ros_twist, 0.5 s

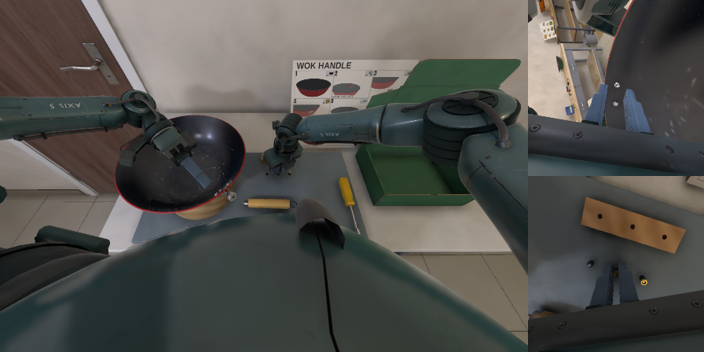R 498 50 836, 12 12 -99, 67 -74 0, 10. L 306 197 999, -40 -75 -53, 39 38 -84, 24. Base. Head 12 55. Camera 100 15 1365, 56 12 -82, 21 -98 0

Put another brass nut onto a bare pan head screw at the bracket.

right_twist: {linear: {x: -0.002, y: 0.000, z: 0.015}, angular: {x: 0.00, y: 0.02, z: 0.00}}
right_gripper: {position: 0.000}
left_twist: {linear: {x: 0.000, y: 0.000, z: 0.000}, angular: {x: 0.00, y: 0.00, z: 0.00}}
left_gripper: {position: 0.024}
cmd_vel: {linear: {x: 0.000, y: 0.000}, angular: {z: 0.000}}
head: {pan: 0.00, tilt: 0.00}
